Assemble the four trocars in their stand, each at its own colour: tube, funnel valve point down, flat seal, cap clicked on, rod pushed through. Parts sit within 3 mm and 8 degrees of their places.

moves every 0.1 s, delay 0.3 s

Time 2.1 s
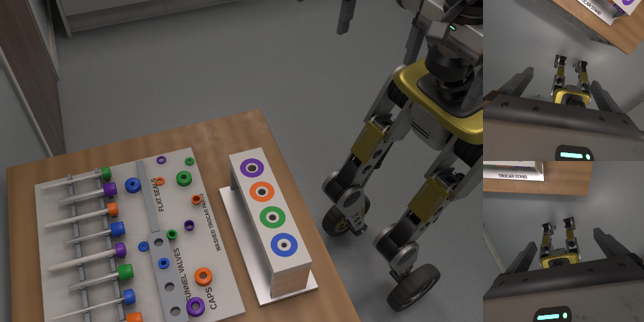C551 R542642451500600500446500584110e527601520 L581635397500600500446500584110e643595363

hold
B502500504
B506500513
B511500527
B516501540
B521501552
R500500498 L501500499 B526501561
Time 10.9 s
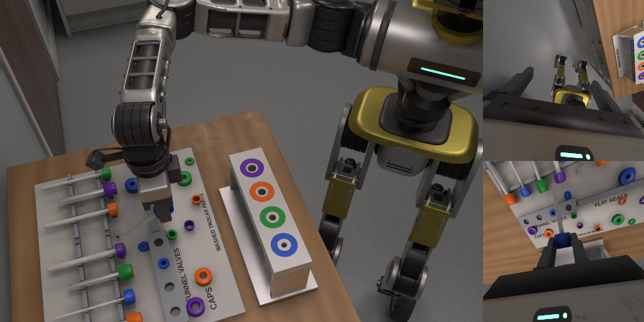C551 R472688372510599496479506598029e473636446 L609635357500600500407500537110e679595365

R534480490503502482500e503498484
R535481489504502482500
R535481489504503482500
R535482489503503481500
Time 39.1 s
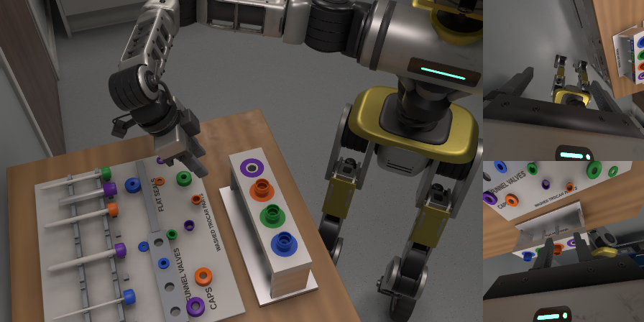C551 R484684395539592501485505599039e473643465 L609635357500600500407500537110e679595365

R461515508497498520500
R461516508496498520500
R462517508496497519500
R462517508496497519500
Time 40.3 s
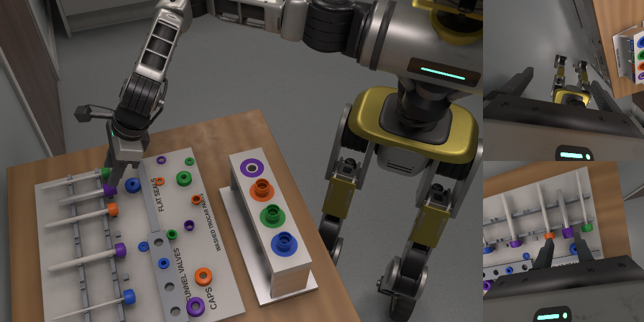C551 R436706405456589486471501596039e478649482 L609635357500600500407500537110e679595365

hold
R500500500
hold
hold
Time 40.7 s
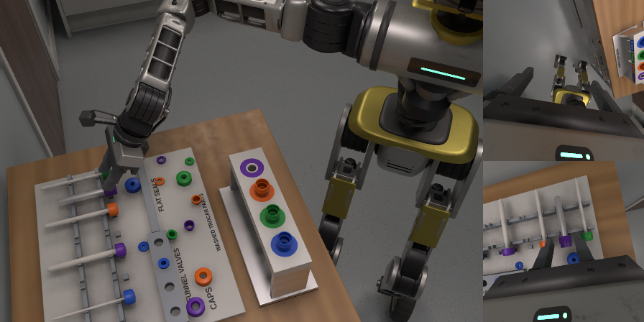C551 R433710406450585483469500595039e479650483 L609635357500600500407500537110e679595365

hold
R500509500
R501519500
R501522500
R500520500
R500514500
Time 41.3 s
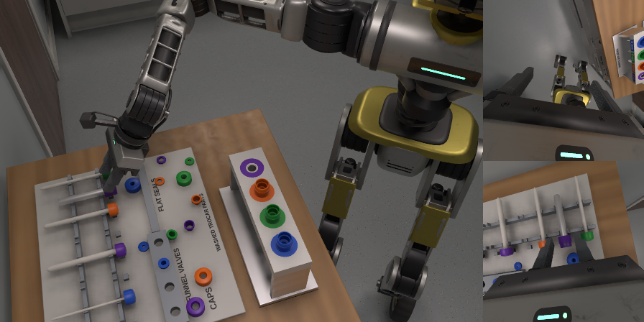C551 R433713406450585483469500595039e479650483 L609635357500600500407500537110e679595365

R500509500501501500500
R500504500
R500502500500500500500
hold
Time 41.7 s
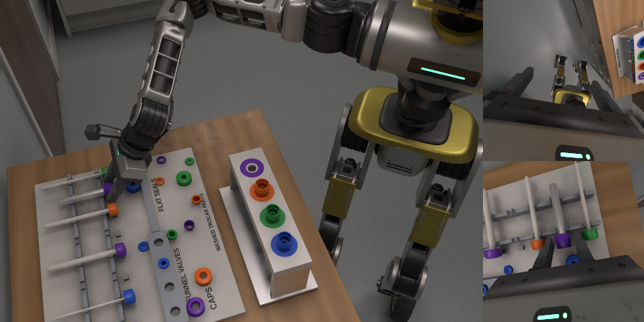C551 R433720406450585484469500595039e478649481 L609635357500600500407500537110e679595365

hold
R500500500500500500461
hold
hold
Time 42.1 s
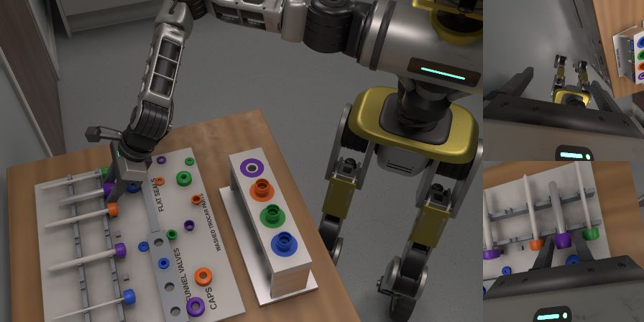C551 R433721406450585484470500595039e478649480 L609635357500600500407500537110e679595365

hold
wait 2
R500489500
R501479500500501499500
R506472500500503494500
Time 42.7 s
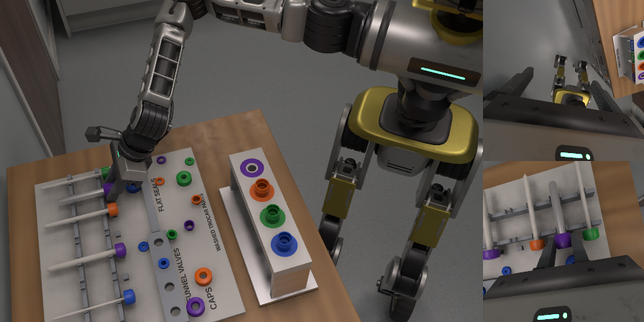C551 R433721406450585484470500595029e478649480 L609635357500600500407500537110e679595365

R513470498499505488500
R519471498499506484500
R523473498499506483500
R526475498498506482500
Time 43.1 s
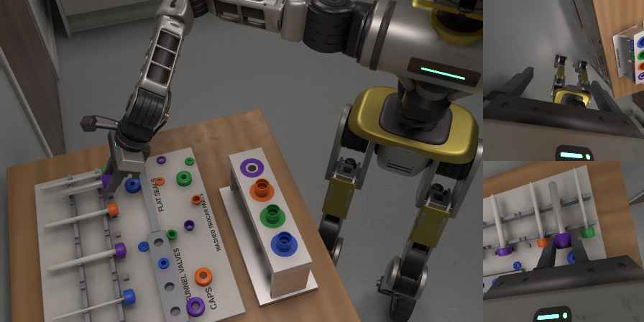C551 R435712406454588485472502596029e478649482 L609635357500600500407500537110e679595365

R527476498498506482500
R527477498499507482500
R527478497499507483500
R528479497499507483500
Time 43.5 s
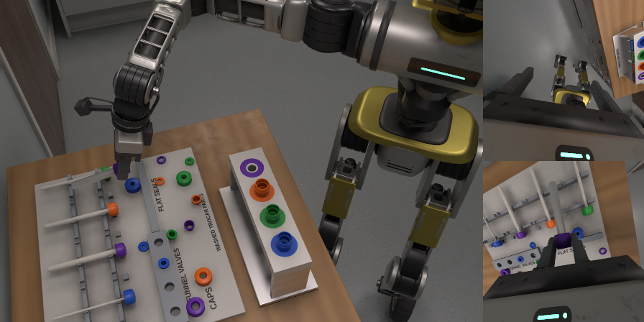C551 R445700405477596486483510598029e478649482 L609635357500600500407500537110e679595365

R528479498499506482500
R528479498499506482500
R528480498499507482500
R529481498499507483500
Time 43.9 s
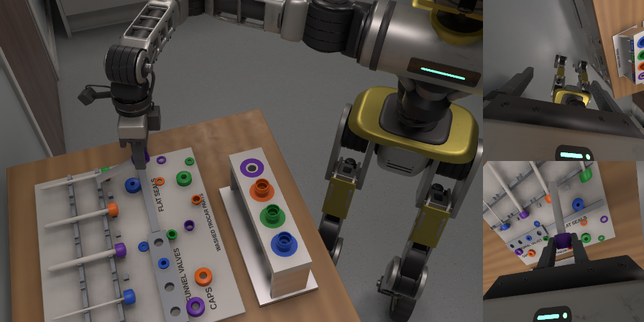C551 R457691404500599485496515599029e478648480 L609635357500600500407500537110e679595365

R529481497498506483500
R529482497498506482500
R529482498499507482500
R529482499499507483500
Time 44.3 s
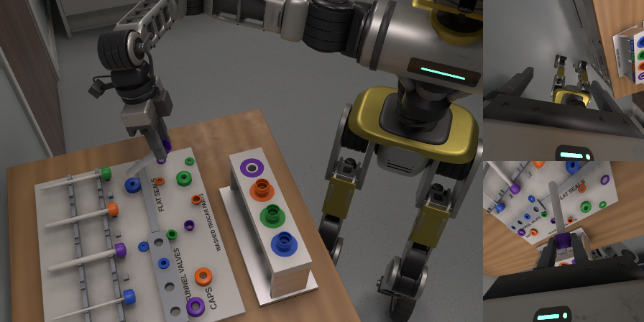C551 R468683403521596483508516598029e477647479 L609635357500600500407500537110e679595365

R529482498499506483500
R529483498498506482500e502506504 Le500500500
R529484498498507482500
R530485498498507482500
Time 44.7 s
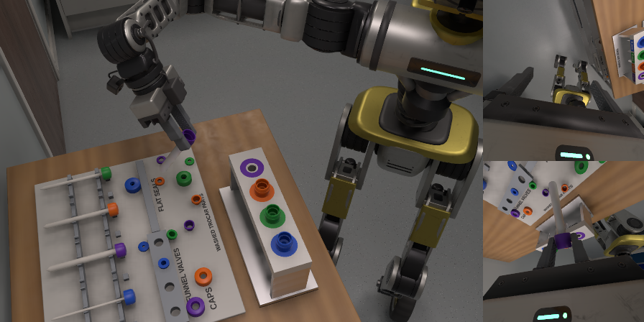C551 R482675402545586477523514596029e478648480 L609635357500600500407500537110e679595365

R531486498499506483500
R531488498499506483500
R529491498499506483500
R523499498499505486500
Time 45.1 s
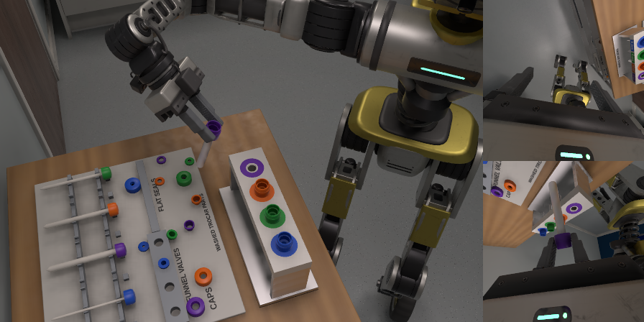C551 R495668401563571470535508593029e479650483 L609635357500600500407500537110e679595365

R515504499499504490500
R507504500
R502502500500501498500
hold
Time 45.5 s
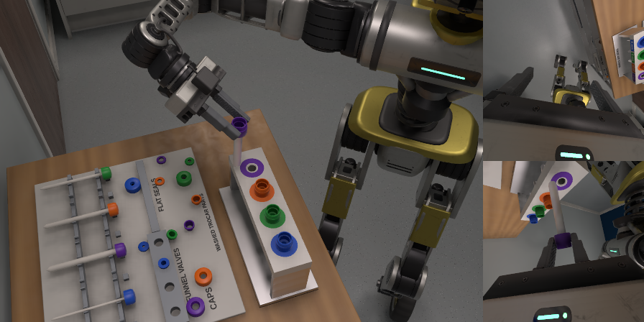C551 R506666400575556463544501590029e482652488 L609635357500600500407500537110e679595365

hold
hold
hold
hold
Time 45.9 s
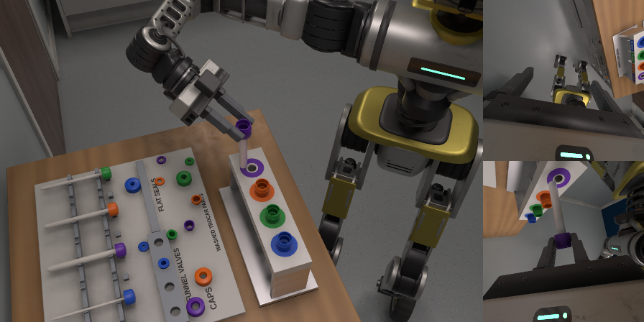C551 R507666400576553462545499589029e483653489 L609635357500600500407500537110e679595365

R503500502
R506500503
R508501504
R509502504e503506503
R507504503
R503506501
R501508500
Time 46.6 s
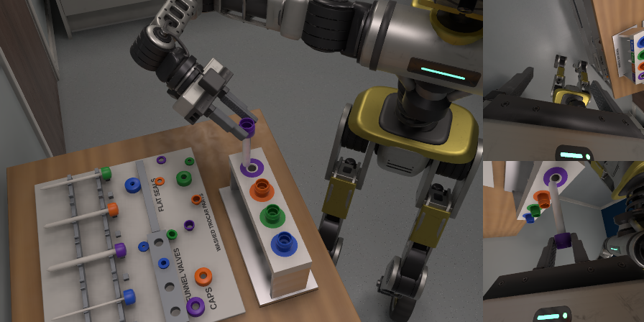C551 R509667401576553462545500589029e483653491 L609635357500600500407500537110e679595365

R500509500
R500509500
R500508500
hold
